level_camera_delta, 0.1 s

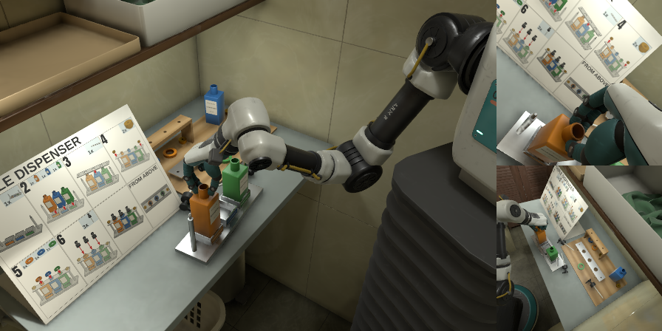R -100 647 712, 0 100 -4, -91 2 42, 16, tips 15 29 124, 23 62 125, 6 58 125, -10 43 56, -22 41 51. Base. Camera 808, 0 63 77, 100 0 0

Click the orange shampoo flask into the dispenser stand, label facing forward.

R501505500500500500485t501509498i499494498m501497499r500500500l501499501 B500500500
